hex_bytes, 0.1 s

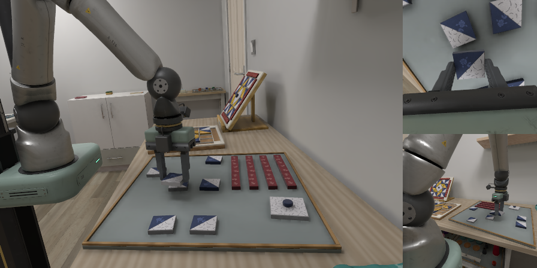R -86 269 594, 0 100 -1, 95 -1 -31, 51. Base. Camera 337, -2 27 96, 100 7 0

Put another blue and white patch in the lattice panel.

9197CA7CD80C7FE8BD8E1800800800
